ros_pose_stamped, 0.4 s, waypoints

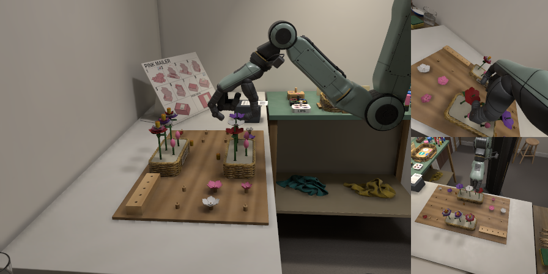R 439 309 959, 2 2 -100, 80 60 2, 33, tips 21 20 133, 21 93 135, 8 52 90, -13 48 80. Base. Camera -197 1060 1261, 67 -66 -34, -72 -70 -4
pose: {position: {x: 0.4387, y: 0.3088, z: 0.9590}, orientation: {x: 0.448, y: 0.894, z: 0.011, w: 0.005}}
gripper: {position: 0.0332}
thumb: {thumb_x: 0.0209, thumb_y: 0.0202, thumb_z: 0.1331}
index: {index_x: 0.0212, index_y: 0.0927, index_z: 0.1351}
middle: {middle_x: 0.0082, middle_y: 0.0523, middle_z: 0.0904}
ring: {ring_x: -0.0131, ring_y: 0.0484, ring_z: 0.0795}
base: {forward: 0.0000, left: 0.0000, turn_left: 0.000}

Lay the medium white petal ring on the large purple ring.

pose: {position: {x: 0.4388, y: 0.3089, z: 0.9589}, orientation: {x: 0.448, y: 0.894, z: 0.011, w: 0.005}}
gripper: {position: 0.1135}
thumb: {thumb_x: 0.0200, thumb_y: -0.0124, thumb_z: 0.1475}
index: {index_x: 0.0303, index_y: 0.1244, index_z: 0.1496}
middle: {middle_x: 0.0082, middle_y: 0.1192, middle_z: 0.1498}
ring: {ring_x: -0.0130, ring_y: 0.0485, ring_z: 0.0791}
base: {forward: 0.0003, left: 0.0000, turn_left: 0.000}
